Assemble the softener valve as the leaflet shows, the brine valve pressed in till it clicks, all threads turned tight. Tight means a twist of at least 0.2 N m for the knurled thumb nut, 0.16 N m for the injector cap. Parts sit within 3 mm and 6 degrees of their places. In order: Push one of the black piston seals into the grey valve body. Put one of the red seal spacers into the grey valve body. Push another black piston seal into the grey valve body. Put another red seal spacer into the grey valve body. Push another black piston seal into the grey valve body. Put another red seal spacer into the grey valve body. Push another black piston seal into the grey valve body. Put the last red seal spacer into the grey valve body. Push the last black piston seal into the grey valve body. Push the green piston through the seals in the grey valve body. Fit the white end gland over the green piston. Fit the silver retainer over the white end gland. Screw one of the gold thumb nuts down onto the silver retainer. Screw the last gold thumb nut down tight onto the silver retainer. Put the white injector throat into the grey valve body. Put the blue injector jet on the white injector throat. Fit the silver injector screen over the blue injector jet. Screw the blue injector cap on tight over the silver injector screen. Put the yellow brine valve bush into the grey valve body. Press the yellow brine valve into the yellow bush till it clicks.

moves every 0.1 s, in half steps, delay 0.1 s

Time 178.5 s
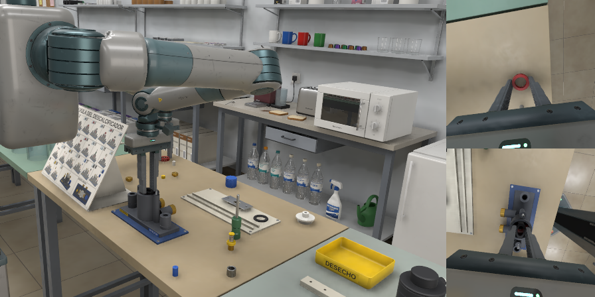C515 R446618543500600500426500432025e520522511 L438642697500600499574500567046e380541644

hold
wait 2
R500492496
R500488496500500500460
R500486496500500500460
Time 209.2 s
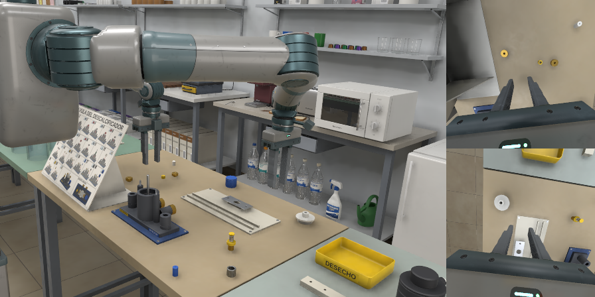C515 R547613554499600500426499432042e533513476 L437621620500600500573500568040e366518650

R600558511
R566562509
R537558505
R512540503
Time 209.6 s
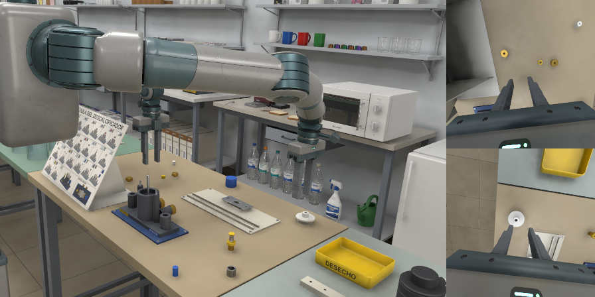C515 R565623556499600500426499432042e531523484 L437621620500600500573500568040e366517650

hold
hold
hold
hold
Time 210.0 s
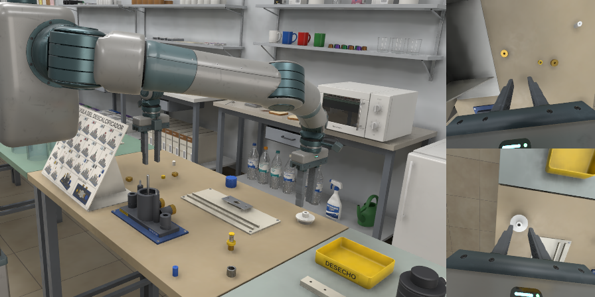C515 R567628556500600500426500432042e530527486 L436621620500600500573500568040e366517650

hold
hold
hold
R496496500
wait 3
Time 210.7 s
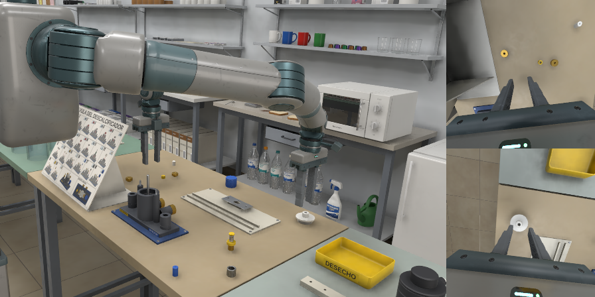C515 R567628557500600500426500432042e530527486 L436621620500600500573500568040e366517650

hold
R505514498
R512530497
R513546495
R510546498
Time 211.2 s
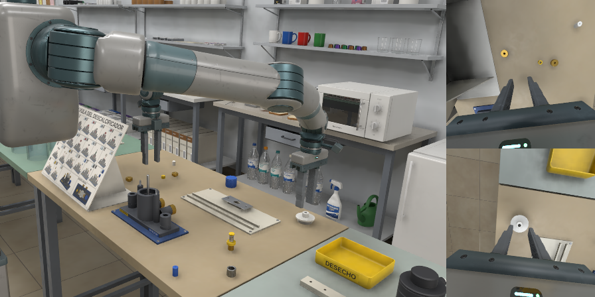C515 R568630557500600500426500432042e529529488 L436621620500600500573500568040e366517650

R503540497
R501528498
R497516497
hold
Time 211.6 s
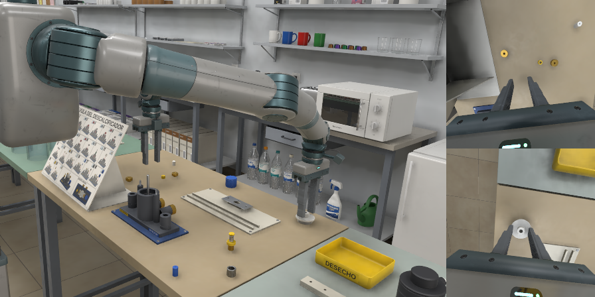C515 R569638556500600500426500432042e528534490 L437621620500600500573500568040e366517650

hold
R498498499500498500469
hold
hold
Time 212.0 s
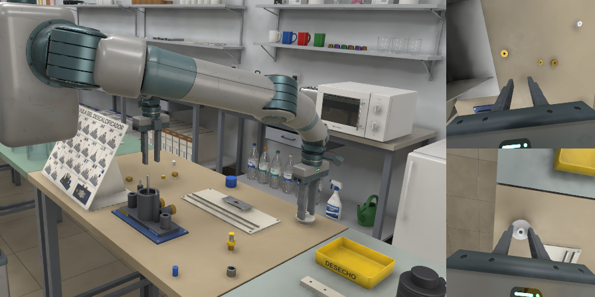C515 R569639556500600500426500432025e527535490 L436621620500600500573500568040e366517650

hold
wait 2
R495474496
R489452495
R467428495e518440473
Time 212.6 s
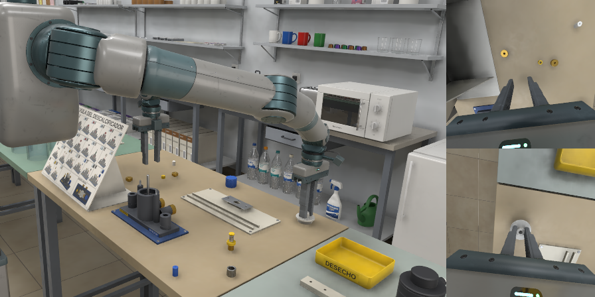C515 R569638556500600500427500432021e527535491 L437621620500600500573500568040e366518650

R440422492
R412424488
R391430486
R381436483
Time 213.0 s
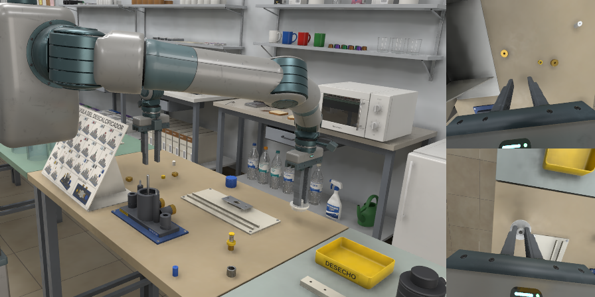C515 R561626556501600500427501432021e531523483 L437621620500600500573500568040e366518650

R376440485
R376442485
R374444485
R374446485e499458497
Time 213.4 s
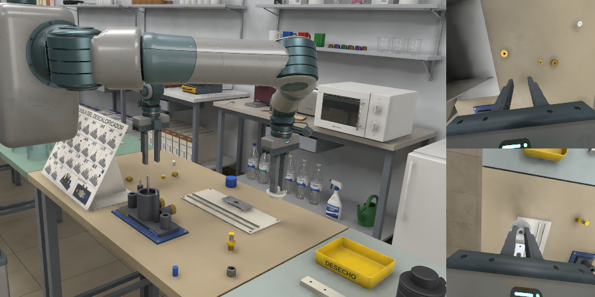C515 R541616553501600501427501432021e533513475 L436621620500600500573500568040e366518650

R372450484e497458501
R372452484
R372452484
R371454486
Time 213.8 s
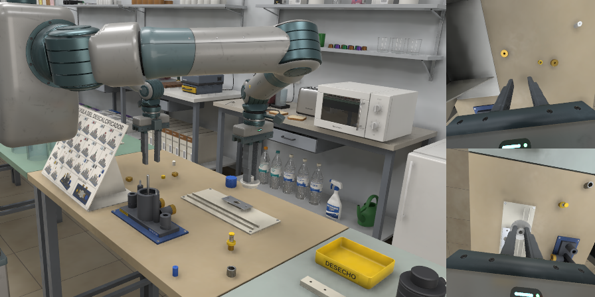C515 R520608551500600500427501432021e533505474 L436621620500600500573500568040e366518650

R371456486
R369458485e487470540
R369460485
R367464484
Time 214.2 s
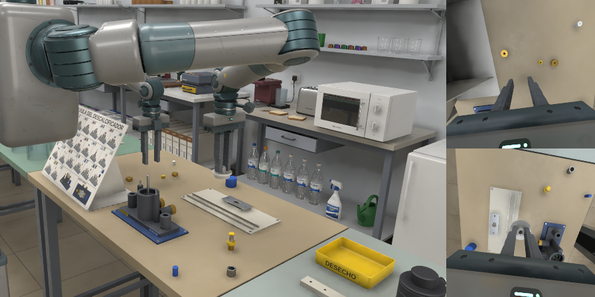C515 R499600549500600500427501432021e532500477 L436621620500600500573500568040e366518650

R367466484
R367468484
R370470483e467478582
R370472483e462478588
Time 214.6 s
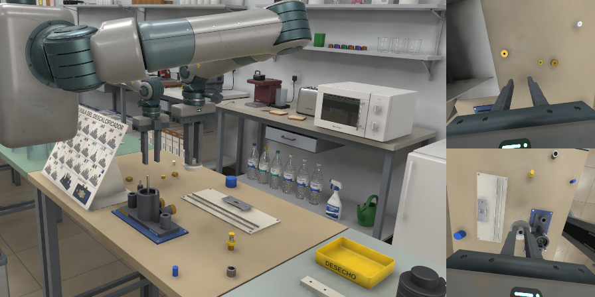C515 R476594546500600500427500432021e529495487 L436621620500600500573500568040e366518650

R372478484e455478594
R384492485e457496588
R405506487
R439526489
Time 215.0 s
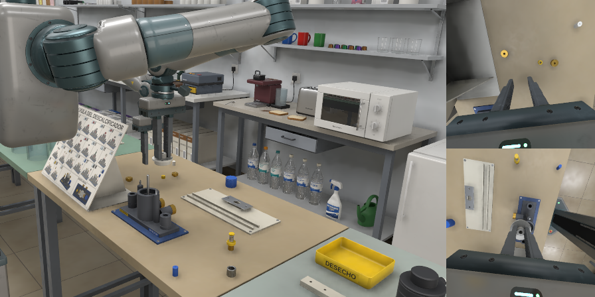C515 R455591544500600500427500432021e521491503 L436621620500600500573500568040e366518650

R466538492
R487532494
hold
hold
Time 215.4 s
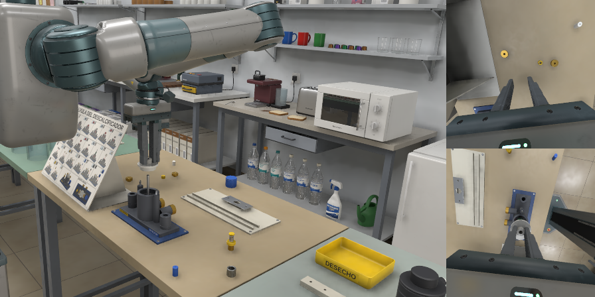C515 R447596543500600500427500432021e518496511 L436621620500600500573500568040e366518650

hold
hold
hold
hold
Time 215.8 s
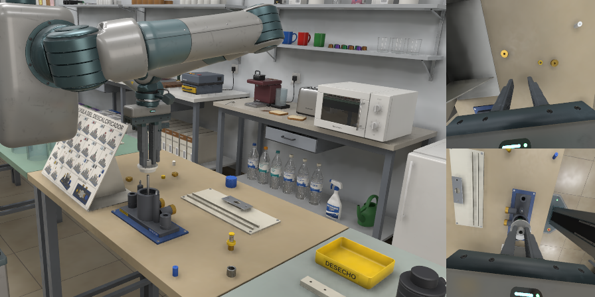C515 R446597543500600500427500432021e518497511 L436621620500600500573500568040e366518650

R502500496
hold
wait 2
R499510497
R498520499
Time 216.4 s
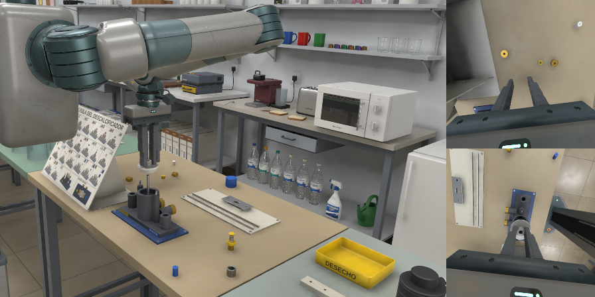C515 R447597543500600500427500432021e518497511 L436621620500600500573500568040e366518650

R498528499
R500526500
R501516498
hold
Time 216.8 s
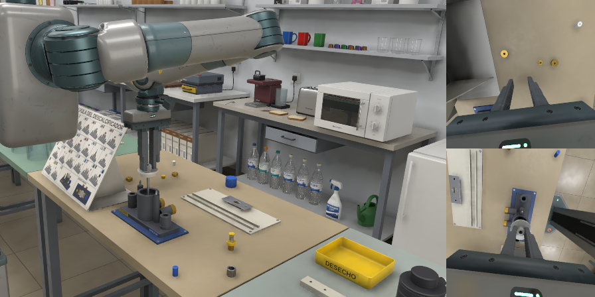C515 R447601543500600500427500432021e518501512 L436621620500600500573500568040e366518650

hold
hold
R499516497
R499534497
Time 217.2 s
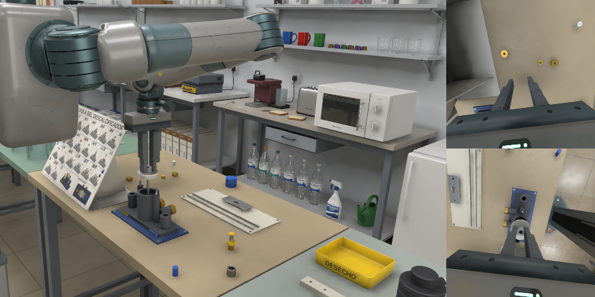C515 R447602543500600500427500432021e518502512 L436621620500600500573500568040e366518650

R499550497e495540511
R499554497
R500548496
R500540496
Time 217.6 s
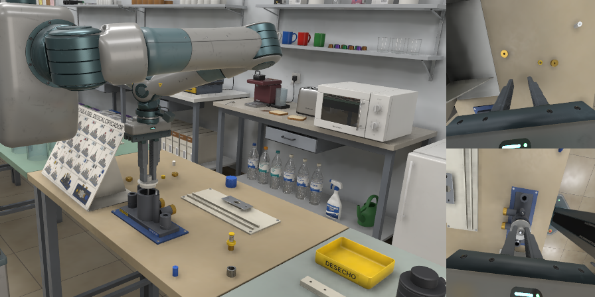C515 R447610543500600500427500432021e518507514 L436621620500600500573500568040e366518650

R500530496
R499524497
R499516497
hold
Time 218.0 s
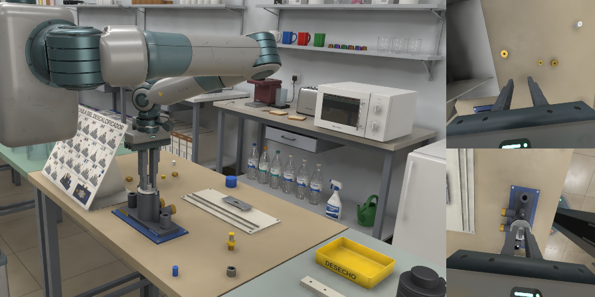C515 R447616543500600500427500432021e518513514 L436621620500600500573500568040e366518650

hold
hold
R499500497498500499519
hold
hold
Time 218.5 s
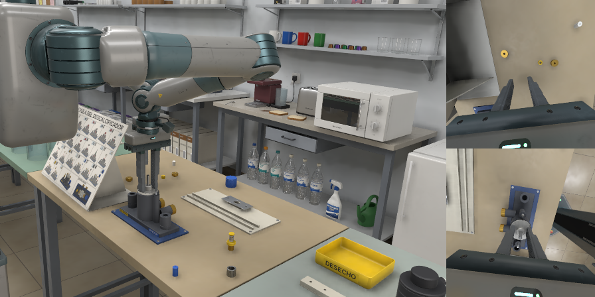C515 R447616543500600500427500432040e518514514 L436621620500600500573500568040e366518650

hold
R500486496
R500464496
R501438498e504444491
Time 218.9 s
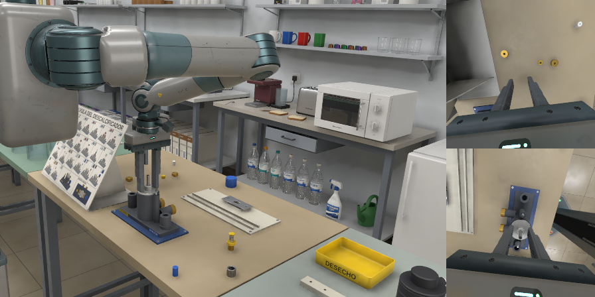C515 R447615543500600499427499432040e518514515 L436621620500600500573500568040e366518650

R503418499e504428486
R511418505e508428477
R528432512e512440468
R552460525500502500500e518462458
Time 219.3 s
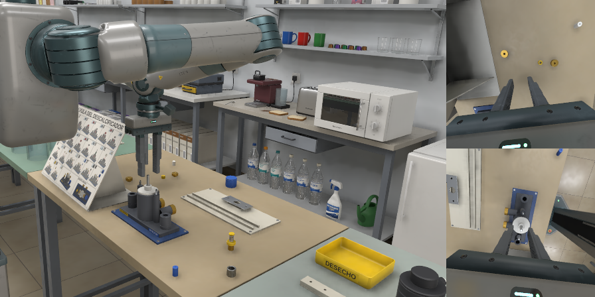C515 R448603544500600499427500432040e518503513 L436621620500600500573500568040e366518650

R578486540e526484450
R599510549500502500518e529504447
R609522556e527516453
R611530555e525522458
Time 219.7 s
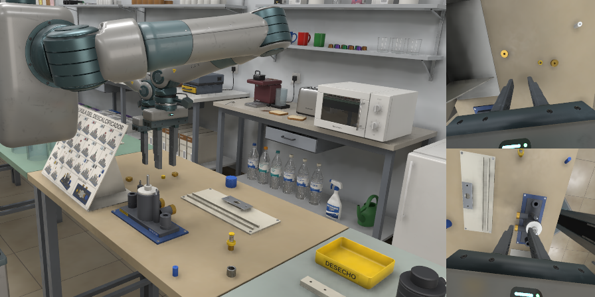C515 R461601551500600499426499432040e522498505 L436621620500600500573500568040e366518650

R612534557e521526467
R611538557e512530481
R611542557e509534489
R609546556e507542494
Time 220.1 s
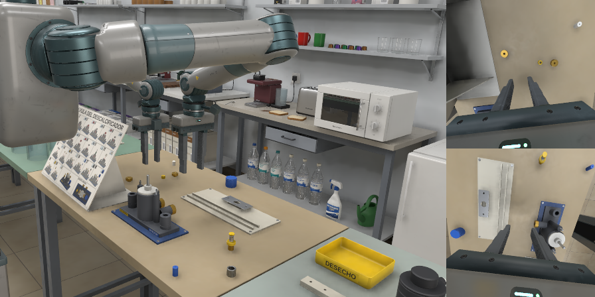C515 R480607561500600499426499432058e525502500 L436621620500600500573500568040e366517650

R607548555503502499500e504544502
R605552554e499546508 Le503504499
R603554553
R596562550
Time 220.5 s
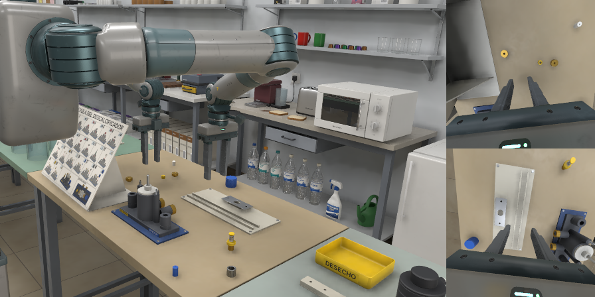C515 R498615571499600499426499433058e526509499 L436621620500600500573500568040e366517650

R585568545
R564570534
R540566519
R517548507
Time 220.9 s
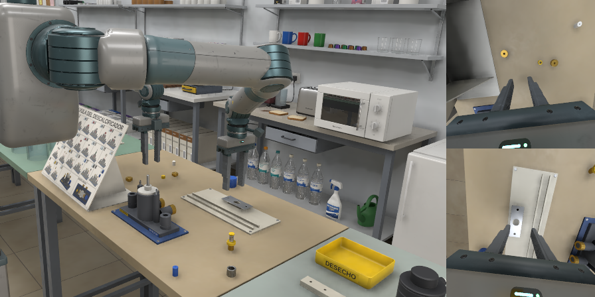C515 R513627578499600499426499433058e524519503 L436621620500600500573500568040e365518650

R504528502
hold
hold
hold
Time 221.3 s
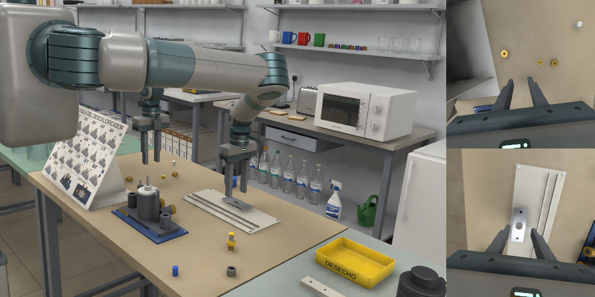C515 R514632579500600500426500433058e523524504 L436621620500600500573500568040e365518650

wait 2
R502512496
R505526498500498500500
R507536499
R507536499
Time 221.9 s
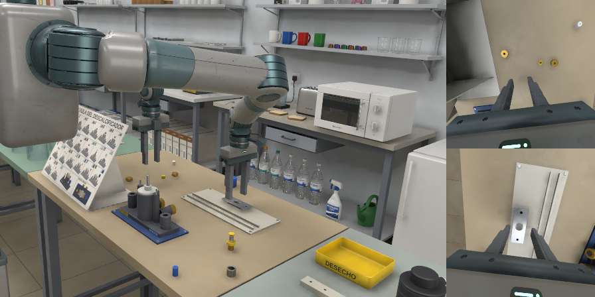C515 R515635579500600500426500433058e523525505 L436621620500600500573500568040e365518650

R505530498
R502522496
R499512497
hold
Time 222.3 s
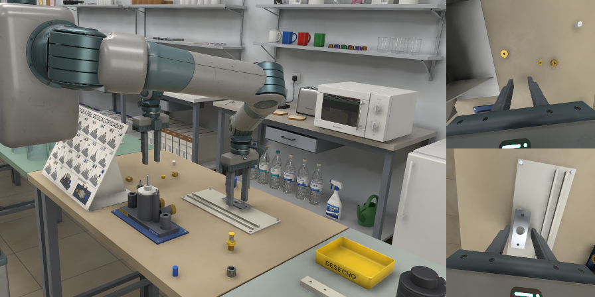C515 R515640579500600499426499432058e522529505 L436621620500600500573500568040e366518650

hold
R499498497500500500475
hold
hold
